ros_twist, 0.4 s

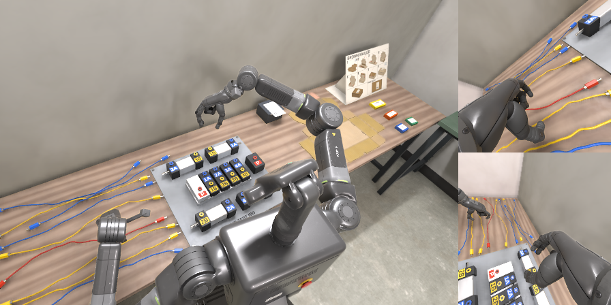R 508 7 1152, -25 18 -95, 59 81 0, 45, tips 15 17 124, 24 77 125, 6 77 125, -10 40 66, -21 39 60. L 326 402 909, -4 -1 -100, -98 -18 5, 39, tips 15 -10 115, 15 -84 117, 6 -44 75, -10 -40 66, -21 -39 60. Base. Camera -171 291 1863, 56 -32 -76, -39 -92 10

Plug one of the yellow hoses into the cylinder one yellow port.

right_twist: {linear: {x: 0.001, y: 0.000, z: -0.001}, angular: {x: 0.00, y: 0.00, z: 0.00}}
right_gripper: {position: 0.046}
right_thumb: {thumb_x: 0.000, thumb_y: 0.000, thumb_z: 0.000}
right_index: {index_x: 0.000, index_y: 0.000, index_z: 0.000}
right_middle: {middle_x: 0.000, middle_y: 0.000, middle_z: 0.000}
right_ring: {ring_x: 0.000, ring_y: 0.000, ring_z: 0.000}
right_little: {little_x: 0.000, little_y: 0.000, little_z: 0.000}
left_twist: {linear: {x: -0.005, y: 0.003, z: -0.007}, angular: {x: 0.00, y: 0.00, z: 0.00}}
left_gripper: {position: 0.040}
left_thumb: {thumb_x: 0.000, thumb_y: 0.000, thumb_z: 0.000}
left_index: {index_x: 0.000, index_y: 0.000, index_z: 0.000}
left_middle: {middle_x: 0.000, middle_y: 0.000, middle_z: 0.000}
left_ring: {ring_x: 0.000, ring_y: 0.000, ring_z: 0.000}
left_little: {little_x: 0.000, little_y: 0.000, little_z: 0.000}
cmd_vel: {linear: {x: 0.000, y: 0.000}, angular: {z: 0.000}}
